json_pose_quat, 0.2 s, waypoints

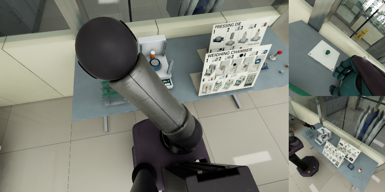R 515 206 201, 5 2 -100, 100 3 5, 20, tips 15 30 124, 21 65 125, 4 65 125, -12 65 122, -28 67 109. Base. Camera 2 146 845, 42 -7 -91, -16 -99 0
{"arm": {"position": [0.515, 0.206, 0.201], "rotation": [0.011, 0.697, 0.716, 0.026], "gripper": 0.020, "thumb": [0.015, 0.030, 0.124], "index": [0.021, 0.065, 0.125], "middle": [0.004, 0.065, 0.125], "ring": [-0.012, 0.065, 0.122], "little": [-0.028, 0.067, 0.109]}, "base": [0.000, 0.000, 0.000]}

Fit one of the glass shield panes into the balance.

{"arm": {"position": [0.490, 0.244, 0.201], "rotation": [0.010, 0.649, 0.761, 0.016], "gripper": 0.021, "thumb": [0.015, 0.029, 0.125], "little": [-0.027, 0.068, 0.109]}}
